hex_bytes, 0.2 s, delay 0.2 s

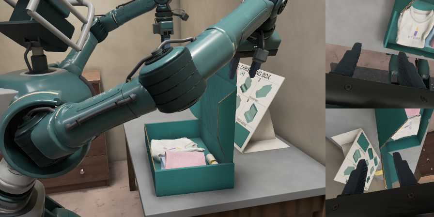R 194 155 789, -8 82 57, -99 -1 -14, 44. L 6 152 1229, 1 100 1, 15 1 -99, 60. Base. Camera 497, -1 29 96, 100 4 0

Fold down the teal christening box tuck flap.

69480190180080080099880080080080080080073A800800800
